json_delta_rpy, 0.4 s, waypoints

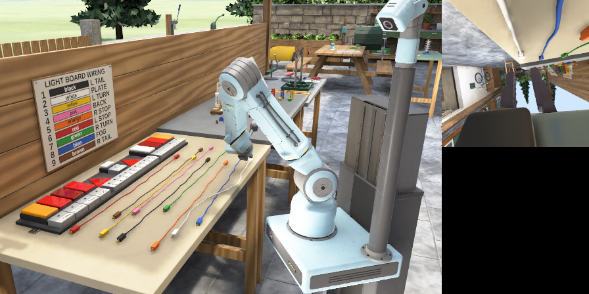R 158 -380 891, -46 -62 -64, 81 -58 -1, 22. Base. Camera 631 1047 1460, -23 -91 -33, -97 24 0

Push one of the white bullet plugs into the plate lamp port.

{"arm": {"position": {"x": -25.3, "y": -39.3, "z": -32.1}, "rotation": {"roll": -0.1, "pitch": -0.1, "yaw": 0.0}}, "base": {"forward": 0.0, "left": -0.1, "turn_left": 0.0}}
